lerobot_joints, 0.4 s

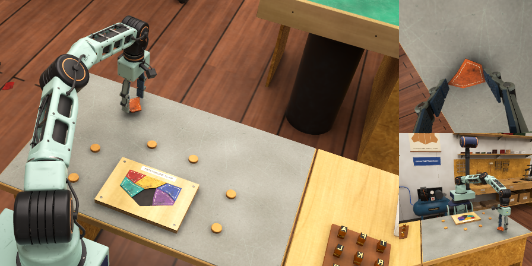R joints -27 77 -55 45 56 76 90, 708 115 38, 2 1 -100, -99 16 -1, 74. Torso joints 414. Base. Camera -469 -412 1209, 68 17 -71, 34 -94 10
{"j1.pos": -27.4, "j2.pos": 76.9, "j3.pos": -54.8, "j4.pos": 44.6, "j5.pos": 55.5, "j6.pos": 75.6, "j7.pos": 90.3, "grip.pos": 54, "t1.pos": 413.7, "forward.pos": 0.0, "left.pos": 0.0, "turn_left.pos": 0.0}

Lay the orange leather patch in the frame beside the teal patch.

{"j1.pos": -40.5, "j2.pos": 62.2, "j3.pos": -54.8, "j4.pos": 81.8, "j5.pos": 65.3, "j6.pos": 50.6, "j7.pos": 70.8, "grip.pos": 50, "t1.pos": 413.5, "forward.pos": -0.2, "left.pos": -0.1, "turn_left.pos": 0.0}
